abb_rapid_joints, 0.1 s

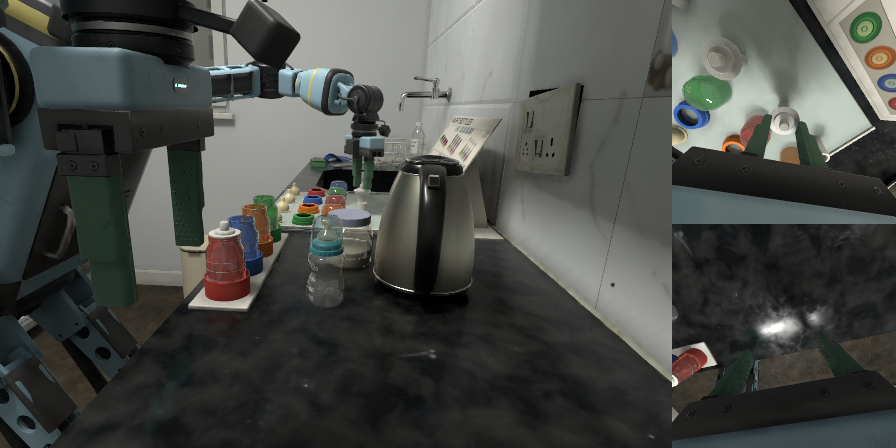R joints 113 81 -71 115 97 -105 35, 402 -431 180, 0 1 -100, -1 -100 -1, 89. L joints 133 54 -115 90 -80 79 -112, 544 367 90, 1 -1 -100, 58 -81 1, 34. Torso joints 416. Base. Camera 534 -680 276, -5 96 -27, 100 6 3
T_ROB_R: MoveAbsJ [113.3,81.1,-71.2,114.8,97.2,-104.6,35.1], vmax, fine, tool0;
T_ROB_R: g_MoveTo 88.8;
T_ROB_L: MoveAbsJ [132.7,54.5,-114.7,90.2,-80.1,78.8,-111.7], vmax, fine, tool0;
T_ROB_L: g_MoveTo 34.4;
Set_torso [415.7];
Set_base [0.0,0.0,0.0];

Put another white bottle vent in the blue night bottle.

T_ROB_L: MoveAbsJ [132.8,54.4,-114.8,90.5,-80.6,78.8,-111.2], vmax, fine, tool0;
T_ROB_L: g_MoveTo 0.4;
Set_base [0.1,0.1,0.0];
